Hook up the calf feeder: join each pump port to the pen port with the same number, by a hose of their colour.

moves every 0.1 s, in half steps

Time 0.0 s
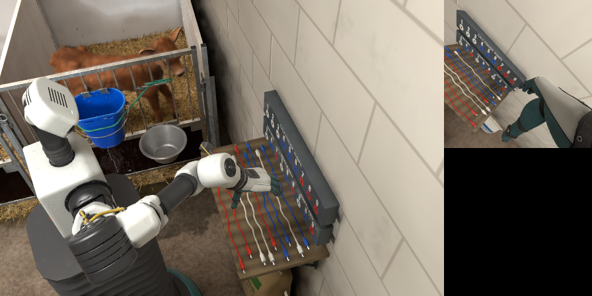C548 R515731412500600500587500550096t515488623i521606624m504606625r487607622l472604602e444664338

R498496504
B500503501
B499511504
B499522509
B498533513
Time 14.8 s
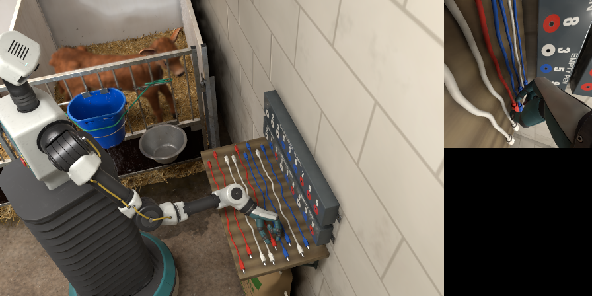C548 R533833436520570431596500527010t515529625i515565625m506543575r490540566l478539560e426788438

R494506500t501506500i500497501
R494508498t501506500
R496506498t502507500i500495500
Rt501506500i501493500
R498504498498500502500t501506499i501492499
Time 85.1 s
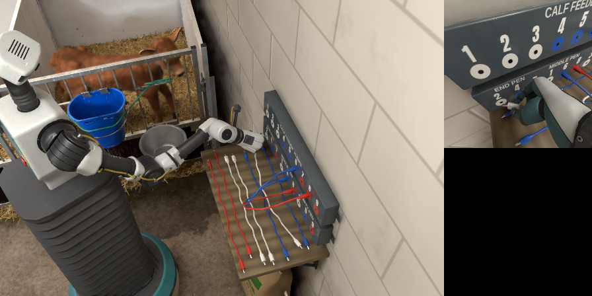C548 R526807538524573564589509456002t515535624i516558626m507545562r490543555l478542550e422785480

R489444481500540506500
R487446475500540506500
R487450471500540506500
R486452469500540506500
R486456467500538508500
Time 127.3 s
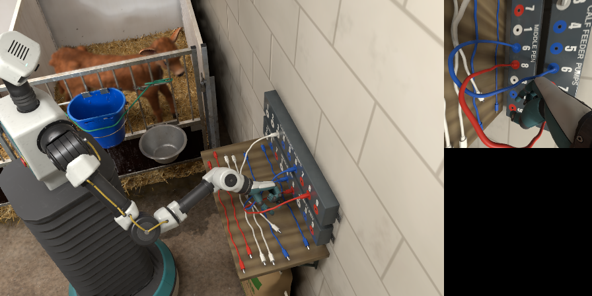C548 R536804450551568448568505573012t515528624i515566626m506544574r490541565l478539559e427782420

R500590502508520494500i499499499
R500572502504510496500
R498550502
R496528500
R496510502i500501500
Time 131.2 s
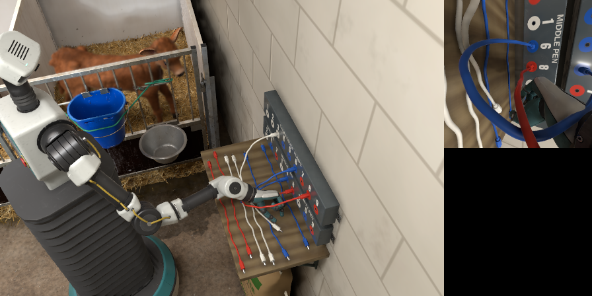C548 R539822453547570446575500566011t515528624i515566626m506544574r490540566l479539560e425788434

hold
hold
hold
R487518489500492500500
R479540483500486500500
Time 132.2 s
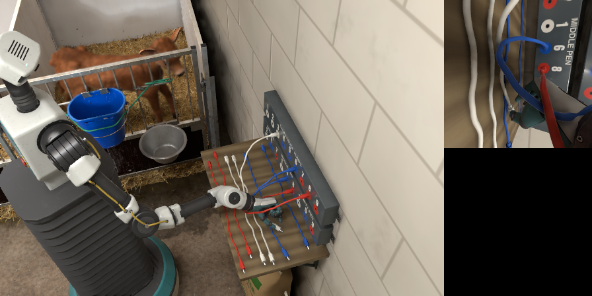C548 R539831453551569450570500571011t515528624i515566626m506544574r490540566l479539560e423789432

R511496517
R511496515
R511496513t500501500
R504500504
R494506498
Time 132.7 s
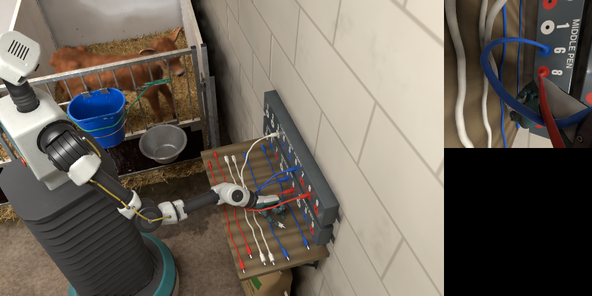C548 R541831455552569450570500572011t515528624i515566626m506544574r490540566l479539560e425789437

R490514493
R492516496
R496512500
Rt501501500
hold
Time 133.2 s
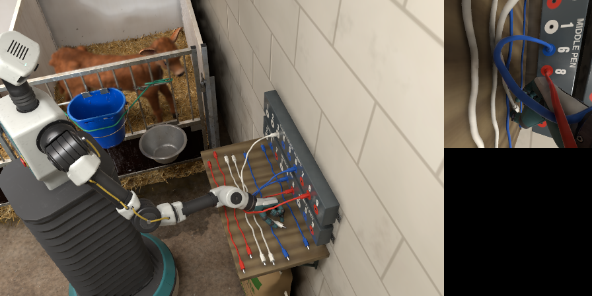C548 R540833454552569450570500572011t514529624i515565625m506544574r490540566l479539560e424789437

Rt501505500i500495500
Ri501495500
Rt501505500i501494500
Rt501505500i501493500
Rt501505500i501492500
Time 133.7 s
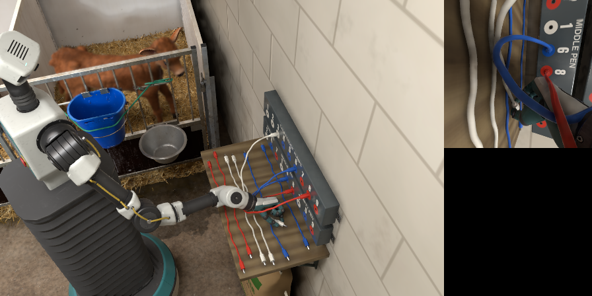C548 R540833455552569450570499572004t515534625i515562627m506544574r490540566l479539560e424789437

Rt501500500
Rt502512496i503484494m500500499r500500499l500500499
Rt503525490i505473488m500500497r500500497l500500497
Rt504534484i507465481l501500497
Rt504532484m500500497r500500497
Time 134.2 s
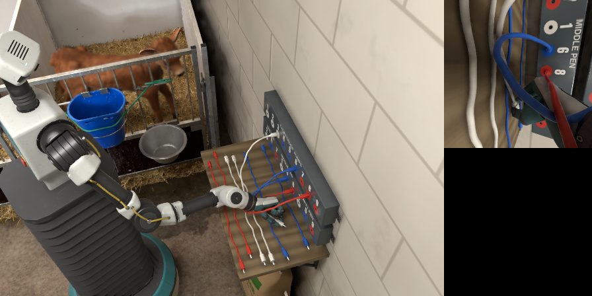C548 R540833455552569450570499572000t515536624i515560626m506544572r491540563l479539557e424789437

Rt504532484i507465481m500500497r500500497l501501497
Rm500500497
Rt503531485m500500497r499500497l500500498
Rm500500497r499500497l500500498
R496500498
R496488498t504531485m500500497r500501498l500501498
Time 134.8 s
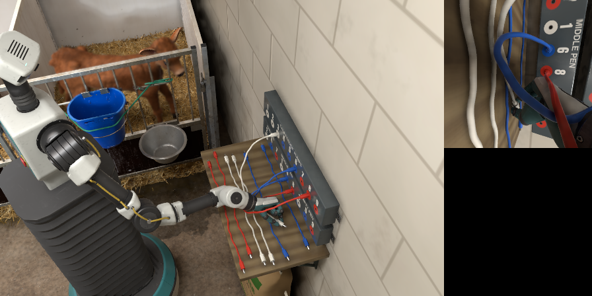C548 R540833455552569450570499572000t515537624i515560626m507544567r490540559l479540553e424789437

R496472498
R498454500t503528487i506468484m500500497r500501498
R498452502t502521492i504475489r500501498l500501499
R496462502t501514495i503481493m500501498
R496476500r500502499l500501499
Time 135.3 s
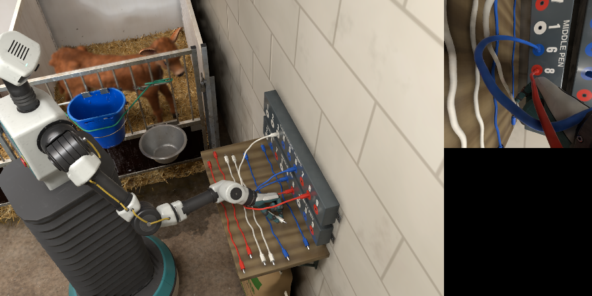C548 R540825454552569450570500572001t515536624i517560626m507544563r490541556l478541551e425788433

hold
Ri503482493
hold
hold
R498496502
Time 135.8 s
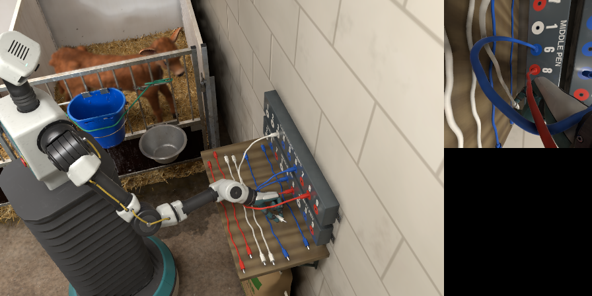C548 R540824454552569450570500572002t515535624i517559626m507545562r490543556l478542551e425788433

R498494502
R498486498500494502500
R498476496498486502500
R498466494496476502500t502516495
R496464496496470504500
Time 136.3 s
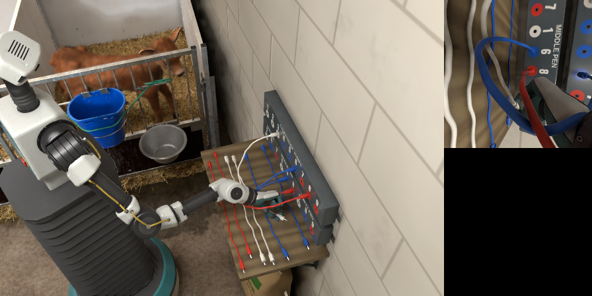C548 R540821454555569453563502577002t515535624i517559626m507545562r490543556l478542551e425786428

R494464498496464504500t503518494i502481493
R494466502494462504500
R496466502494462504500
R496466500494462506500t502521492i501477490
R496466498492460506500t503524490i502474488
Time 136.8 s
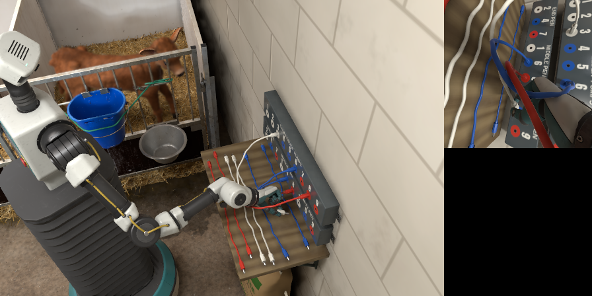C548 R540813454565569469536508593002t516535624i518559626m507545562r490543556l478542551e428778415

R496466500492460506500t503527488i503471486
R498468502494460504500t504530486i506469484
R498470506494460504500t503533484i507466482
R493478510494460504500
R491492514494462504500t501529487i506469485
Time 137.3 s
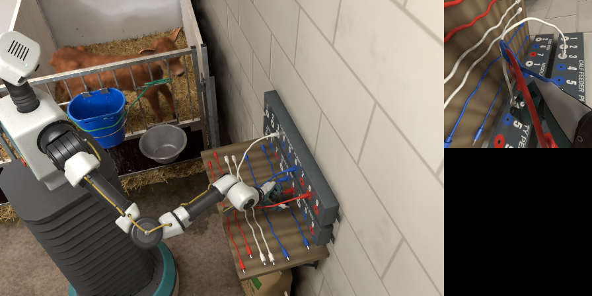C548 R540806455571570488501515599001t518536624i516559626m507545562r490543556l478542551e433767408

R493512516494462504500t500526489i505472487
R499526518496462504500t500523491i505475489
R515536519498470504500t499516495i503481493
R531536518500482502500
R531528516
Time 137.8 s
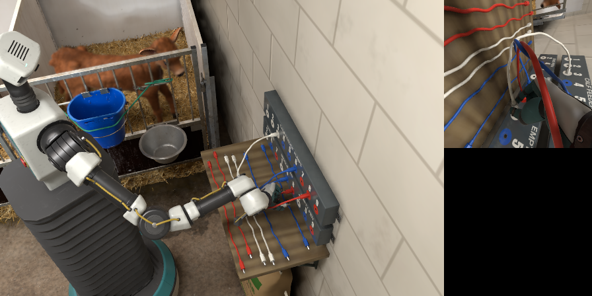C548 R543813460570572505475517595002t518535625i516559626m507545562r490543556l478542551e440768419

R521516511t500520492i504478491
R508504506t499518493i503480492
R500498502t499516494i503481493
hold
R496496498500500500500
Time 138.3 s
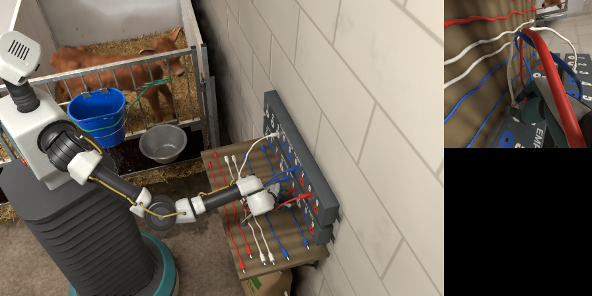C548 R546816461569572506474517595002t518535624i515559626m507545562r490543556l478542551e442768426

hold
hold
hold
R500494502498498500500
R508494504490494497500
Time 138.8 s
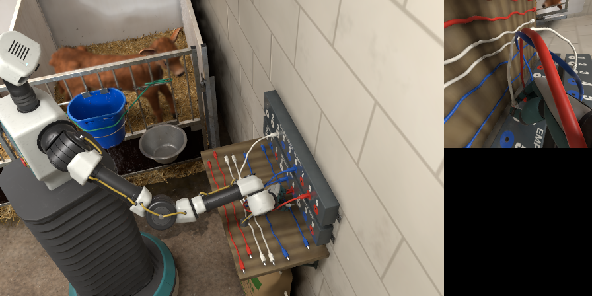C548 R547816461569572506473518595002t518535624i515559626m507545562r490543556l478542551e443768426

R518494507484492495500
R520496509486494495500
R516496509
R512496505
R512494503
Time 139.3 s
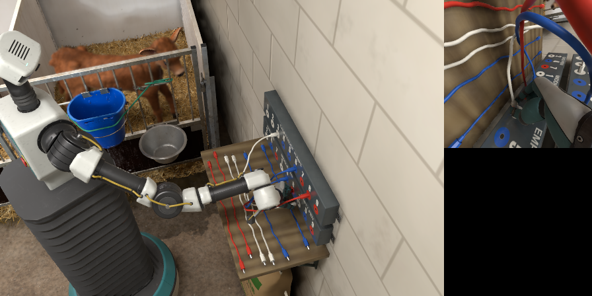C548 R551816463571571503470526592002t518535624i515559626m507545562r490543556l478542551e447765435

R510494503
R512492505t499519493i504478491
R512494505t499522491i505475489
R510492505t500525489i506472487
R508492502t500528488i506469485
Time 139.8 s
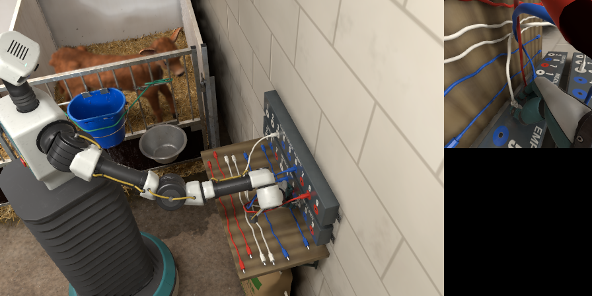C548 R553816463570571503470526592001t519536624i516559626m507545562r490543556l478542551e450761441

R506492502500500498500t500531486i507466483
Rt499532485i507465481
hold
hold
R504494502t499517494i503481493
R502494502t500500499i499500500
